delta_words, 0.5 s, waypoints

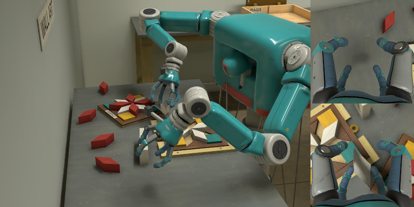R 22 658 1442, -25 82 -52, -38 41 83, 65, tips 0 -45 123, 45 0 123, 0 33 123, -33 0 123. L -30 623 1014, -64 77 5, -50 -46 74, 75, tips 0 45 123, 44 0 123, 0 -44 123, -44 0 123. Base. Camera 759, -1 42 91, 100 2 0

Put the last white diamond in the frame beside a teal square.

R right 49 down 10 near 44 ccw 22 close 15t500500500i500500500m500493498r506500499 L right 0 open 1t500500500i500500500m500500500r500500500 B500500500
